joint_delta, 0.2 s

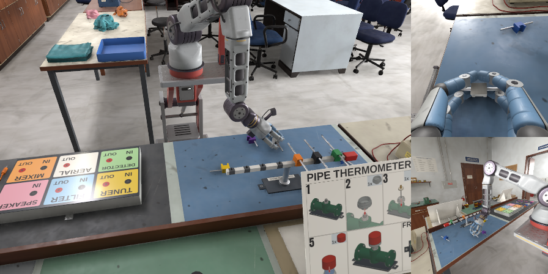R joints -17 57 119 102 47 -83, 629 315 -18, -1 74 -67, 100 0 -1, 0, tips 18 -8 142, 18 4 140, -18 18 146, -18 -20 146. Torso joints 538. Base. Camera 1507 -142 681, -80 14 -59, 18 98 0

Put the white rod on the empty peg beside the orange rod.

R502488503490498512517t500490505i500514506m500500501r500503501 B500500500
